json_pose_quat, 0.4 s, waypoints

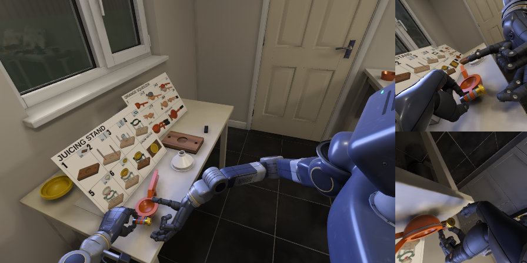R 508 76 69, 83 55 -8, -44 57 -69, 93, tips 15 -9 124, 23 98 125, 6 100 125, -10 40 66, -21 39 59. L 573 118 46, 12 -50 -86, -44 75 -50, 5, tips 15 -32 124, 16 -59 125, 7 -45 63, -10 -43 56, -22 -42 51. Base. Camera 162 287 671, 49 -66 -57, -81 -58 -3
{"right": {"position": [0.508, 0.076, 0.069], "rotation": [0.677, -0.458, 0.573, -0.060], "gripper": 0.093, "thumb": [0.015, -0.009, 0.124], "index": [0.023, 0.098, 0.125], "middle": [0.006, 0.100, 0.125], "ring": [-0.010, 0.040, 0.066], "little": [-0.021, 0.039, 0.059]}, "left": {"position": [0.573, 0.118, 0.046], "rotation": [0.001, 0.232, -0.935, 0.267], "gripper": 0.005, "thumb": [0.015, -0.032, 0.124], "index": [0.016, -0.059, 0.125], "middle": [0.007, -0.045, 0.063], "ring": [-0.010, -0.043, 0.056], "little": [-0.022, -0.042, 0.051]}, "base": [0.000, 0.000, 0.000]}

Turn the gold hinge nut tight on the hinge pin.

{"right": {"position": [0.509, 0.077, 0.063], "rotation": [0.670, -0.467, 0.571, -0.084], "gripper": 0.051, "thumb": [0.015, 0.014, 0.124], "index": [0.023, 0.076, 0.125], "middle": [0.006, 0.080, 0.125]}, "left": {"position": [0.572, 0.118, 0.046], "gripper": 0.000, "thumb": [0.018, -0.060, 0.112], "index": [0.022, -0.029, 0.110], "little": [-0.022, -0.042, 0.050]}}
